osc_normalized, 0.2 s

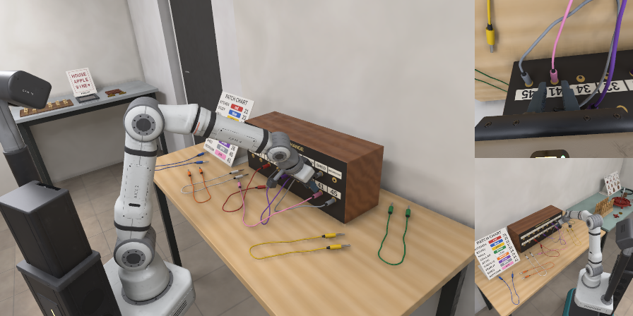R 461 -417 120, 50 -27 -82, 49 87 1, 24. Base. Camera -424 -698 682, 77 48 -43, 48 -87 -11

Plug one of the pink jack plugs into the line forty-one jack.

[-0.099, 0.082, 0.244, -0.004, -0.003, 0.027, 0.56, 0.000, 0.000, 0.000]
